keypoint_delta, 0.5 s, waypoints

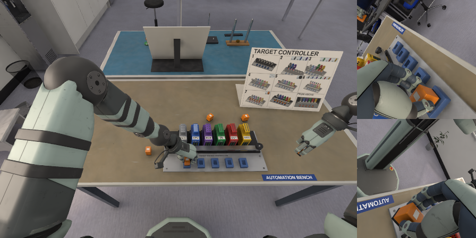R 440 518 258, -1 100 1, -87 0 -50, 17, tips 13 25 104, 20 54 105, 5 54 105, -8 36 47. L 35 624 260, 1 100 2, -100 1 6, 16, tips 14 -25 104, 19 -54 105, 5 -52 106, -8 -36 47. Base. Head 0 53. Camera 1493, 0 80 60, 100 0 0

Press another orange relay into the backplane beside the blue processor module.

R487482500488500493513500507t502516495i499492497m500492496r500500500 L500500500513499500488499501t500501500i502500500m501500500r500500500 B500500500
